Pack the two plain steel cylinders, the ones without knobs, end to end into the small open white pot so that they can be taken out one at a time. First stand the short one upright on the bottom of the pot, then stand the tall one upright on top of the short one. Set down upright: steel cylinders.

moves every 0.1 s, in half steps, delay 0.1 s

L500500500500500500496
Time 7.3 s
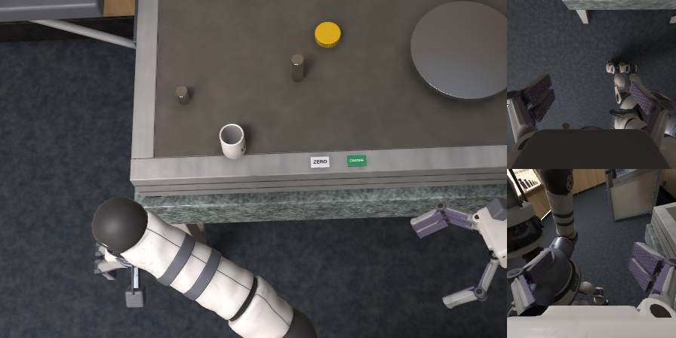C570 R547760302411534469481533592120e641766275 L442762304500600500600500502120e492738272

R495502504501502503500 L500504512503500499500
R487506511500502507493 L500510531505500499488
R477512519501504514500 L498520557510500499500
R467516527501508522486 L497526580515500498484
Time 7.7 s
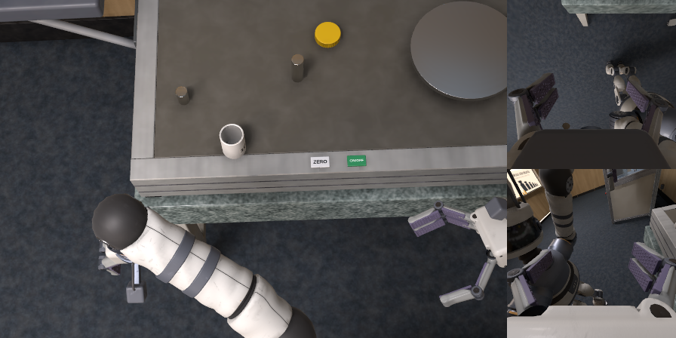C570 R545761303410532470481532593119e641767275 L442763307501600502600499502108e492738273

R459520534502510527500 L495534602521500496500
R453522539504512533494 L496540619525500497487e480522537
R447526545503514534500 L495544632530500497500e479528543
R445528549503516534494 L495546637530498497487
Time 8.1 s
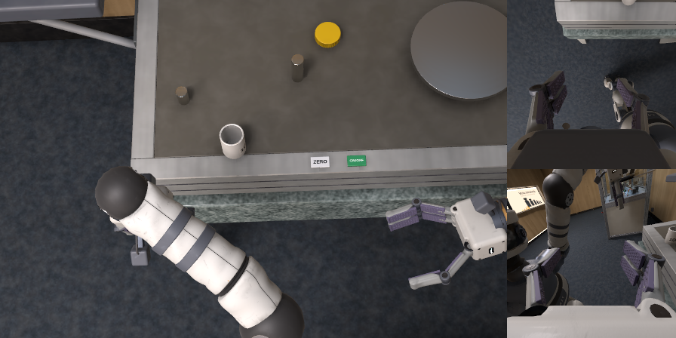C570 R537765310404515476481527594100e641772279 L442770327503599515600497502085e488741278

R445526549504518535500 L494544639531498495500
R445526549504518535492 L496546640531500495486
R442530549504520535500 L495546641533500496500
R437534555504524533500 L497546641534498497496e469544544
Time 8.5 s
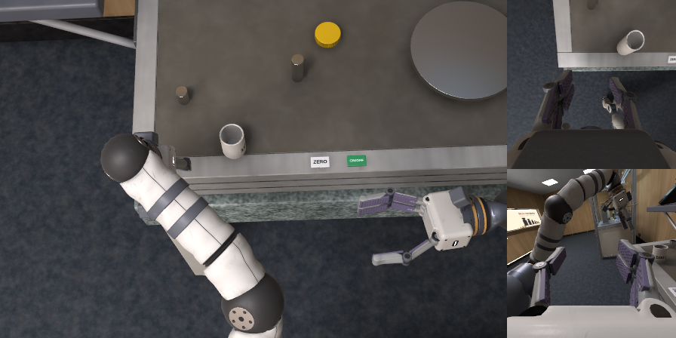C570 R526770319401494486485520597085e639781287 L441779353505595532600494501061e481747287

R424542564505534519500 L498540627532498498500
R411550575503548502500 L500532600528496500500
R401556583502558485500 L502524574523496504500
R400560585500564472500 L507518551519494507500
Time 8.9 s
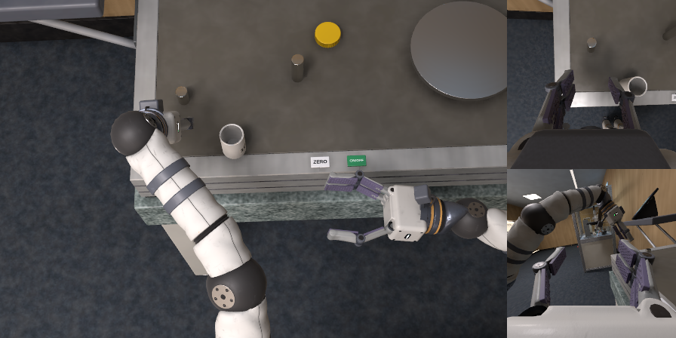C570 R511778332402484509507516598085e630794297 L441786375506588548600493502058e474755294

R400562589498566464500 L509514540516494508500
R401562588496568460500e375432542 L507512535515494507500
R403560584497564459500e355424532 L507514532515494507500
R406556583497562459500e336424516 L507516532512496507500
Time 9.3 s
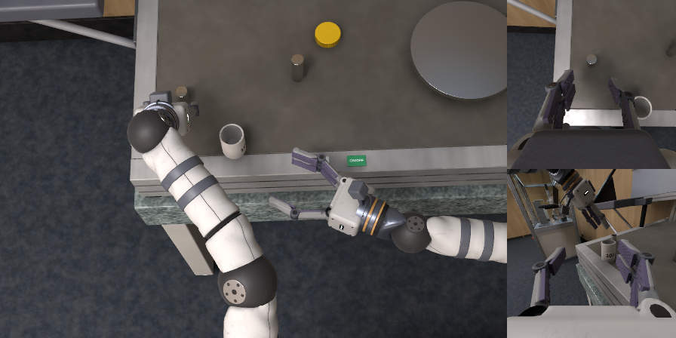C570 R492790349413506548549511587085e612790307 L443789383500583556600497505058e478757296

R415554580494550466500 L506524534510496506500
R425542574493534477500 L502530539
R438536565493518489500 L501540540
R445532560494508494500 L499542541
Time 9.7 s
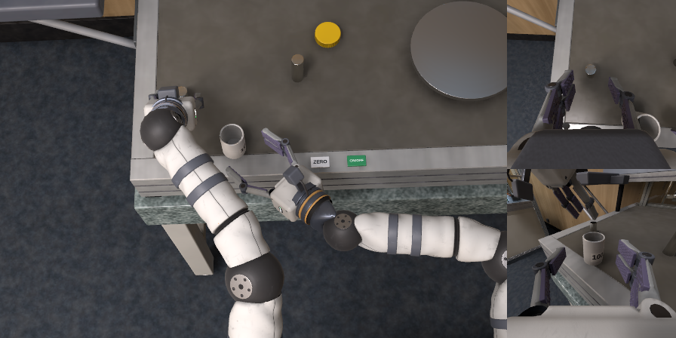C570 R476799364432523570572502569085e583780309 L443794390496580560600499507058e481760298

R458528547497502498500 L497538533
R467520536497502501500 L496532526502500501500
R480510521 L500518516
R489504510500500500500 L500508507
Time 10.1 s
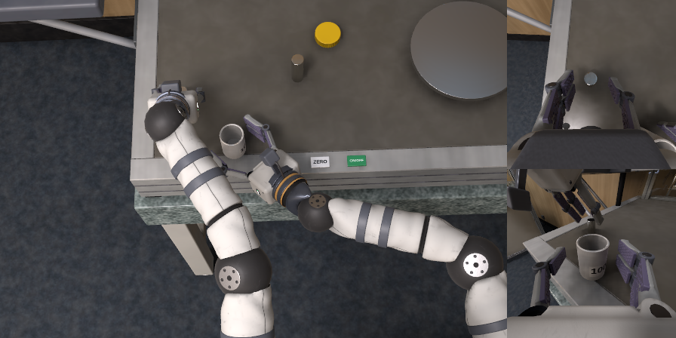C570 R468804373434526570573504568085e570783307 L443801396496579561600500507058e476767302

L501502503
R500500500500500500500
L500500500
hold
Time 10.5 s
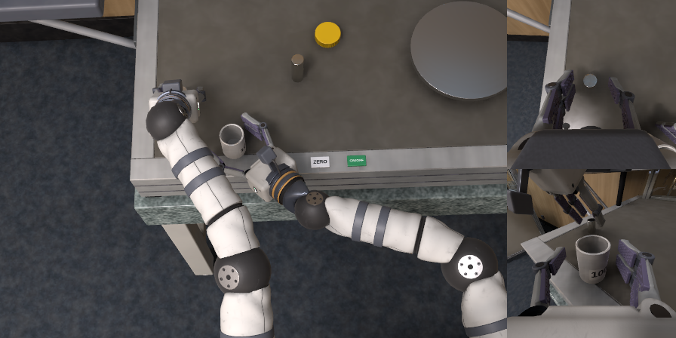C570 R467804373434526570573503568085e567783307 L443802396496579561600500507058e476768302

R501504503 L497504501
R500508504500500500460 L495510504500500500460
R497508505500500500460 L495510504500500500460
R496504502500500500460 L497504501500500500460
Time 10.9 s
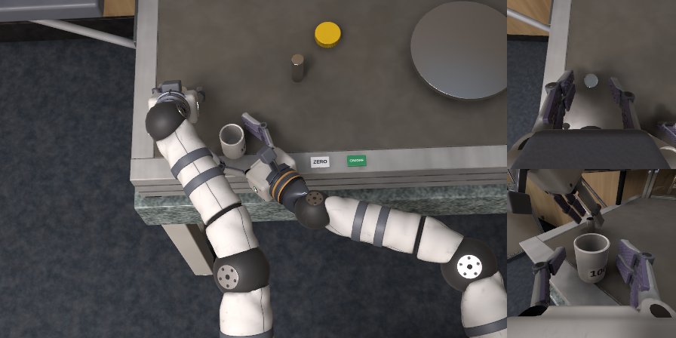C570 R467805374434526570573504568085e567784307 L443803397496579561600500507058e475768302

R500500500
hold
R502500501500500500460 L502500501500500500460
R500500500500500500460 L499500502500500500468
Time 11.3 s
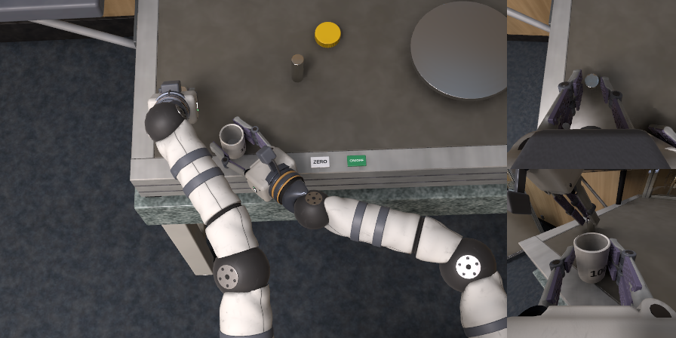C570 R467806374434526570573504568045e567785307 L442803397496579561600500507023e475768302

R500500500500500500490
R500500500500500500460
R500500500500500500460 L500500500
R500500500500500500490
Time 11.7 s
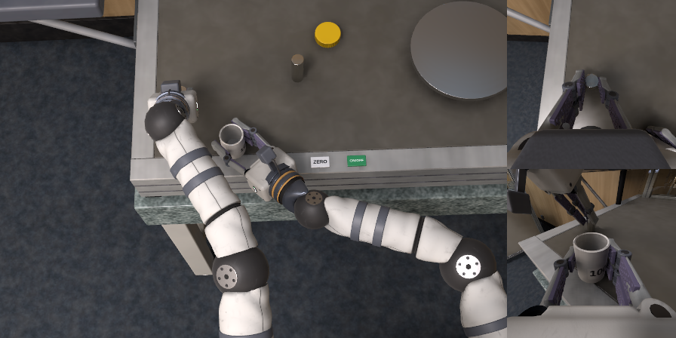C570 R467806374434526570573504568044e567785307 L442803397496579561600500507023e475769302

R500500500500500500490
R500496500500500500490 L500496500
R500480500 L500480500
R503466502502500497500 L504458498502500497500
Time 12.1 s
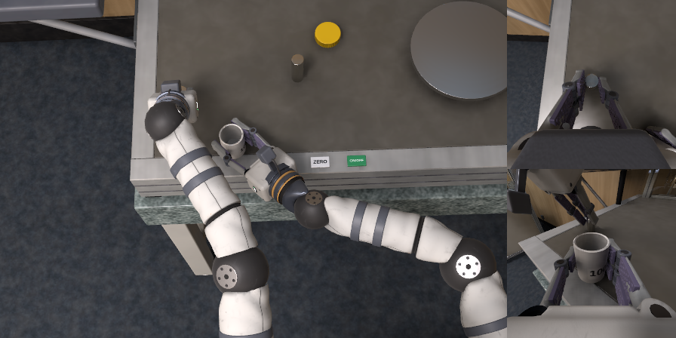C570 R467805374434526570573504568044e567784307 L442803397496579561600500507023e475769302

R516458508505502484500 L519440488507504485500e496476488
R533460515511504469500 L538432479513508470500
R556468524515504451500 L559436468519512453500
R569478529518504439500 L574436458524516440500
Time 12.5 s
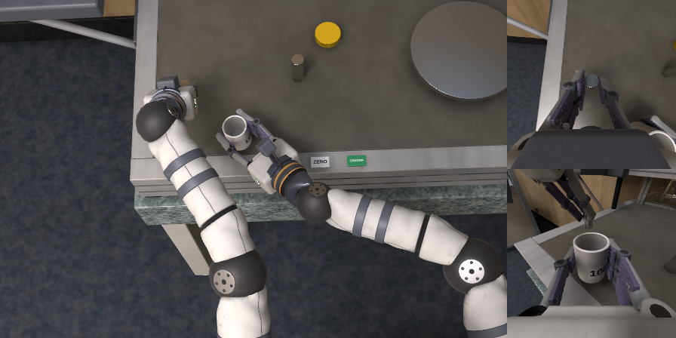C570 R471798376438531572574491567043e567777305 L447792394508575565599487503023e474764300

R578484533516502430500 L581442451524518433500
R578486533514502429500 L583442452519520432500e501446456
R574486533512500430500 L579444454516522435500e490460466
R567490528507498437500 L574452458513524440500e486472473
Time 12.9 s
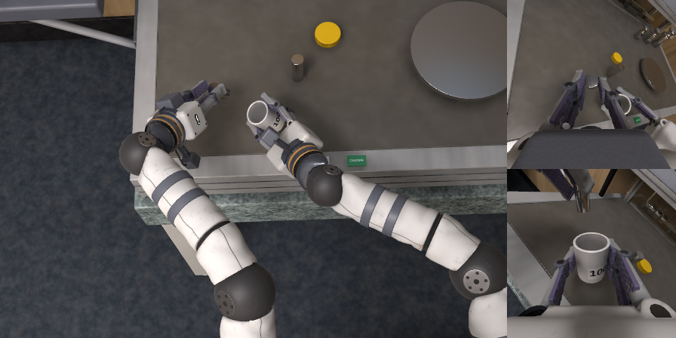C570 R486794382457546577562453563043e567767301 L462780386544553572584448488023e478751291

R550490521504496451500 L568474468509520454500
R534496513502498466500 L562500481505514468500
R516498508501500482500 L550516495503508483500
L535520500
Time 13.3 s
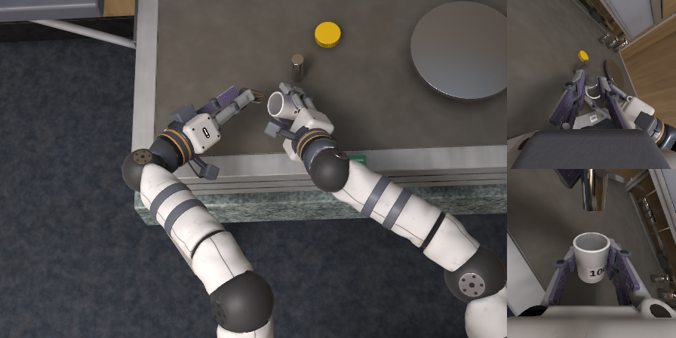C570 R495793386470555578544436563043e565766300 L474776380564534569565428476023e477747287

L518516501
hold
hold
hold
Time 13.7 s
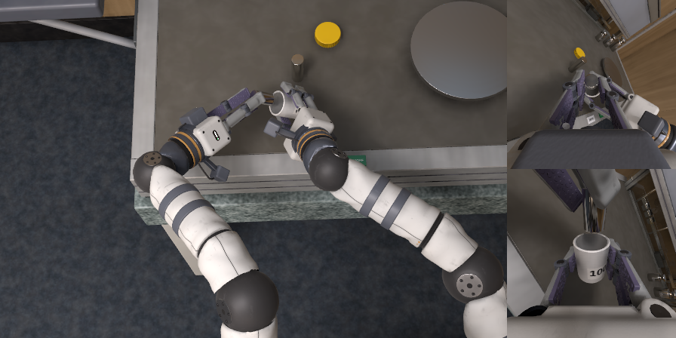C570 R495793386472556578543435562043e564767299 L478779380565533568563427475023e479747287

L509512496
L519524495
L525530497
L523524500
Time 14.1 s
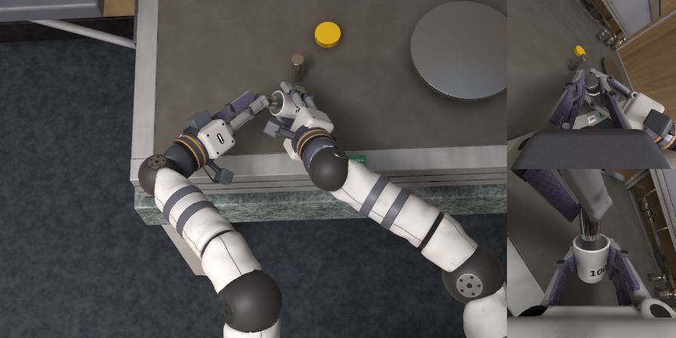C570 R495793386472556578543435562043e564767299 L480782380565533569563427475023e480747287

L515516502
L506506501500500500521
hold
hold
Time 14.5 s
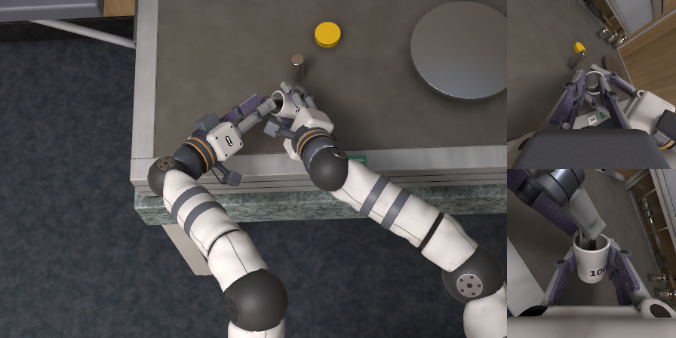C570 R495793386472556578543435562043e564767299 L483785380565533569563427475023e482747287

R500500500
hold
hold
L498498499
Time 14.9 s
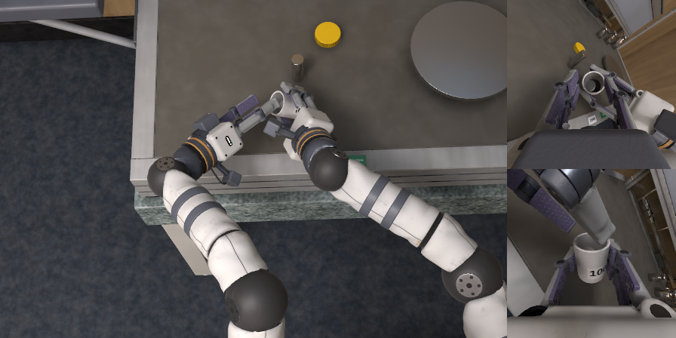C570 R495793386472556578543435562043e564767299 L483784380565533569563427475044e482747287

L487488499e497502501
R497500498501500503500 L472476497
R487502495499500513500 L453474493
R473504491499502525500 L442476488
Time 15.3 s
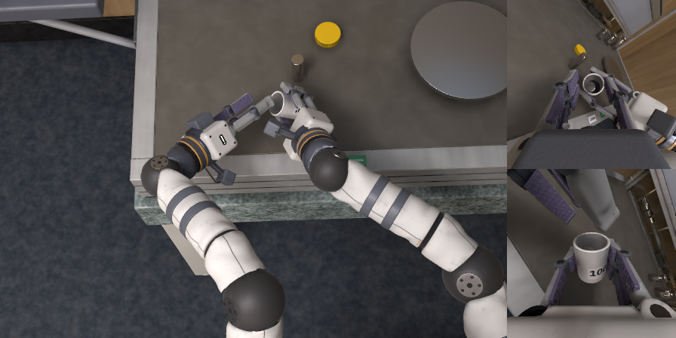C570 R494793386471555578544435562043e564767300 L479782380565533569563427475044e481747287

R463508487499502537500 L432486485
R457510486498502543500 L431494482
R454508484496502546500 L430498481e457504502
R452508483495500548500 L432498481e460506501
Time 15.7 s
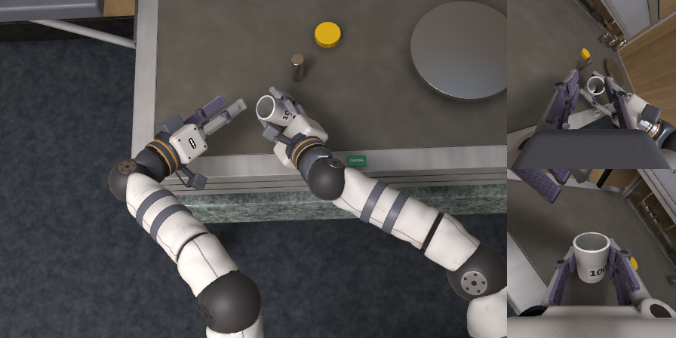C570 R487794384459547578559448562043e566767300 L467779377565533569563427475044e473747287

R451508485495498548500 L431498482e456508499
R453512486493498547500 L430500481e452510499
R453510486491496546500 L431498482e452512499
R454506484489496545500 L431496482
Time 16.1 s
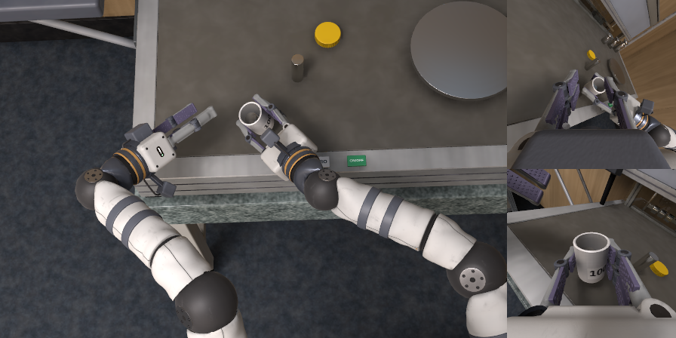C570 R478796381446536576571472564043e566769302 L453779373565533569563427475044e464748287

R456512483488494544500 L435500484
R460514485490494540500 L442498484
R473528491494496529500 L461500488
R486540496497498517500 L478498494
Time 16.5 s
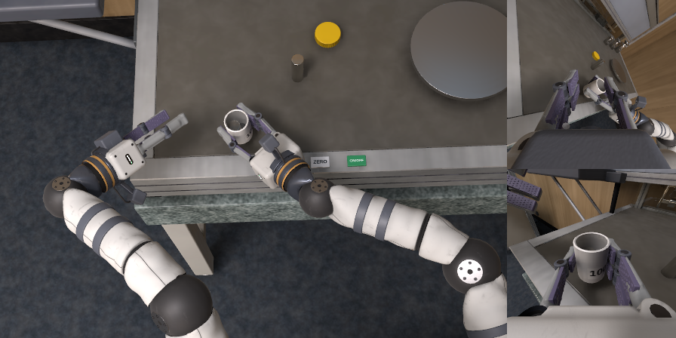C570 R470799378435525572573496568043e567777305 L441778370565533568563427475044e455751286

R496540500
R500532500
L500500500
R500506500500500500540
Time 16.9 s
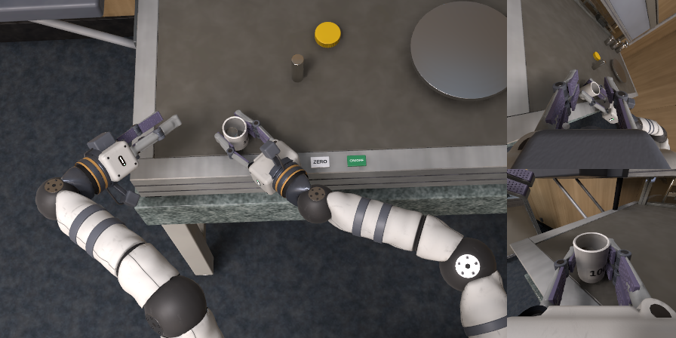C570 R469805378433522571573500568043e567785307 L440778370565533569563427475044e453752286

hold
hold
hold
hold
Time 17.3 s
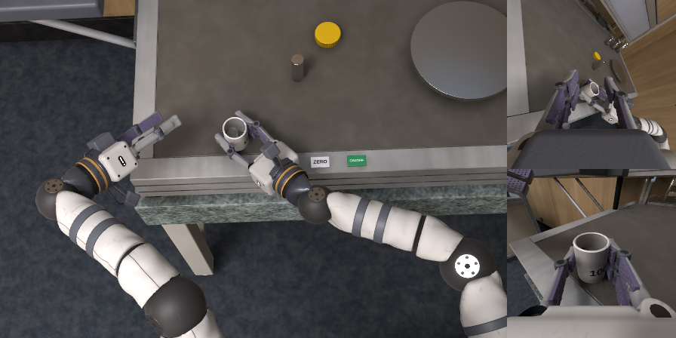C570 R469806378433522571573500568044e567786307 L440778370565533569563427475044e453752286

hold
hold
hold
hold
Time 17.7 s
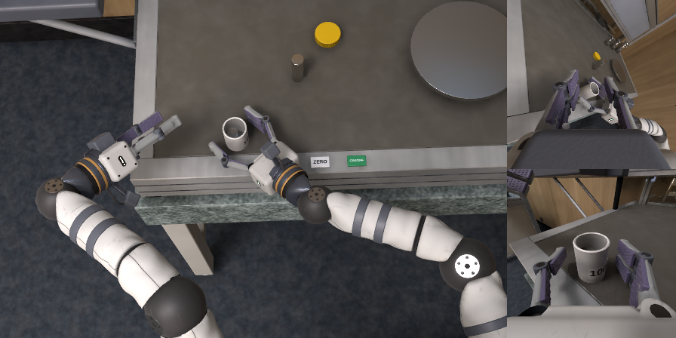C570 R469806378433522571573500568084e567786307 L440778370565533569563427475044e453752286

hold
R512488488
R526474476500500500496
R545456464501496503500
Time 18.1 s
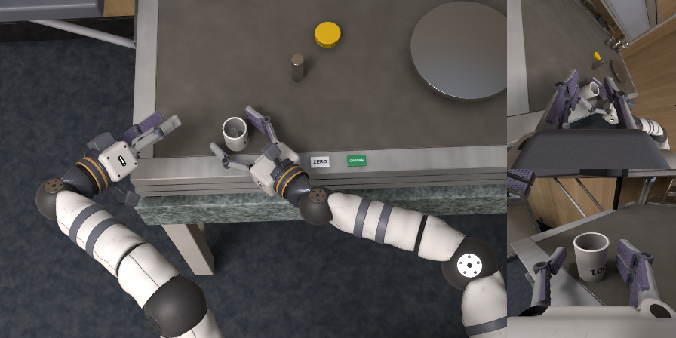C570 R470805377434522571573500568084e568786308 L440778370565533569563427475044e453752286

R563450465501494505474
R584456499498494511500
R604468541496500511500
R609484582490522501500
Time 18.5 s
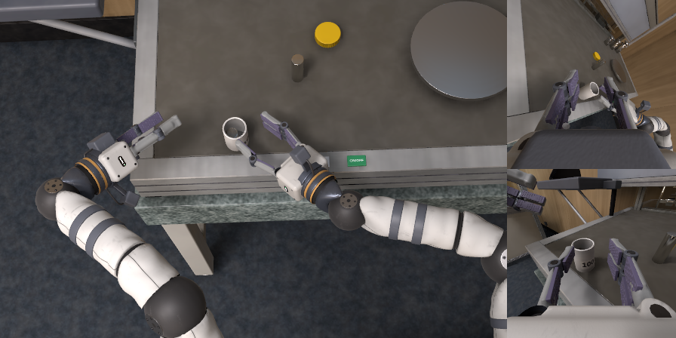C570 R483796373431519570571503570058e583781309 L440778370565533569563427475044e452752286

R604494602487544487500
R583502606485554479500
R563508605487550478500
R527516595492532486500
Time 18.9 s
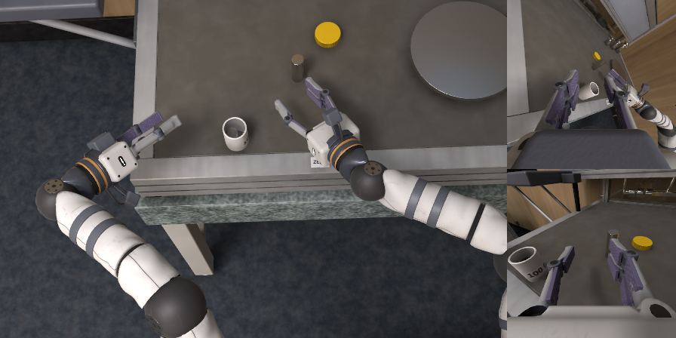C570 R501795392452529583587503549058e586774307 L440778370565533569563427475044e453752286

R496520584495516492500
R480522560
R480516542
R488508523
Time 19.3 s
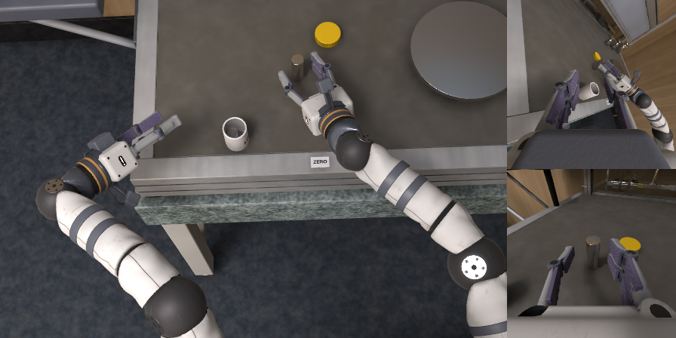C570 R501799406462535586592500540058e570780307 L440778370565533569563427475044e453752286

hold
hold
hold
hold
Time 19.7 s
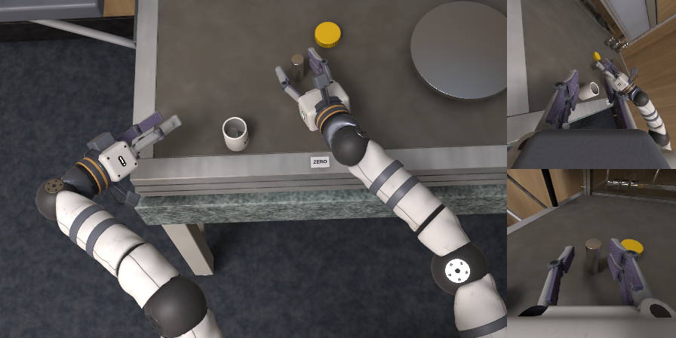C570 R500799408463534586592500540058e564784306 L440778370565533569563427475044e453752286

R498500508
R498500515502500501460
R499502513500500500460
R500502507500500500460
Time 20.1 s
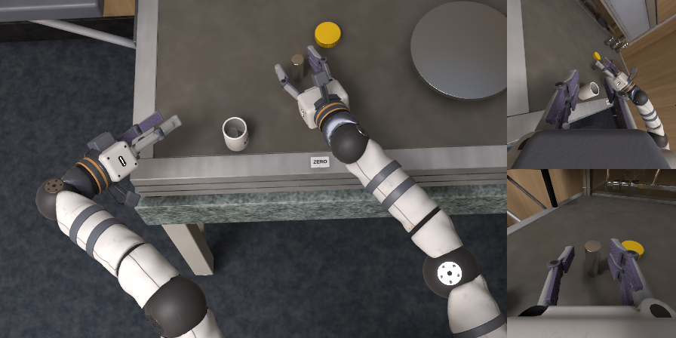C570 R500800410462534586592500540058e560786305 L440778370565533569563427475044e453752286

hold
hold
R498500499500500500460
R500500500500500500469
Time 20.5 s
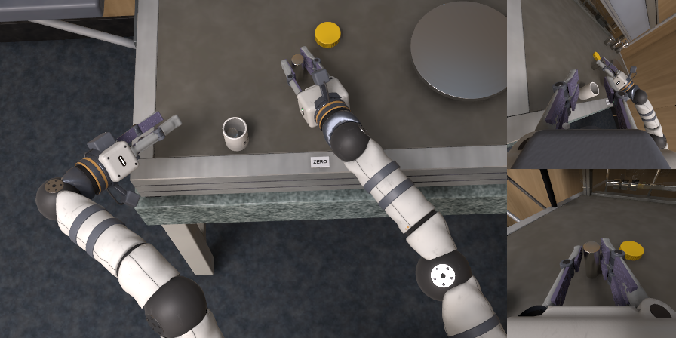C570 R500800411462534586592500540023e558788304 L440778370565533569563427475044e453752286

hold
R501496498
R502480492
R501462482
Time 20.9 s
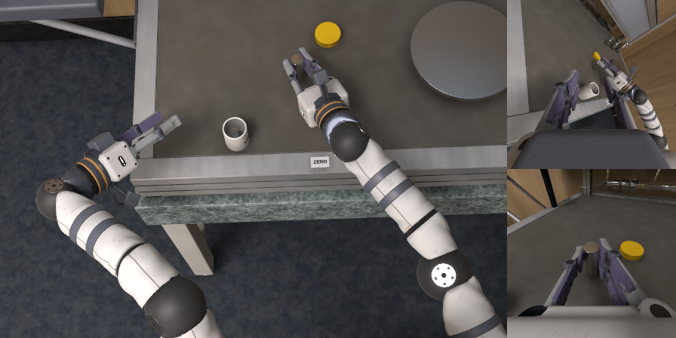C570 R500800410462534586592500540022e558788304 L440778370565533569563427475044e453752286

R488446462500492500500
R466440444500482500500
R436440427500470500500
R413442415500462500500
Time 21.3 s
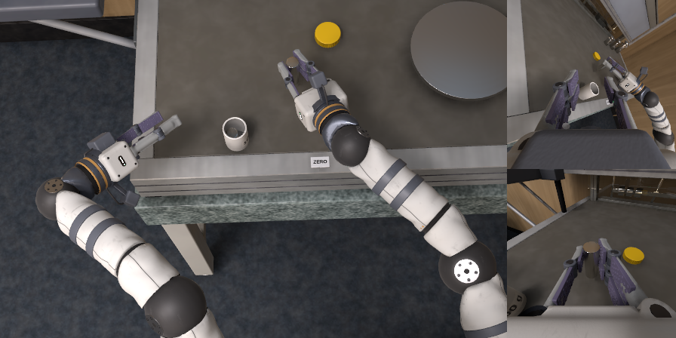C570 R496790403457534584589500546022e565779305 L440778370565533569563427475044e453752286

R403444409500458500500
R404450412502458501500
R416468419502462501500
R430488430501468503500
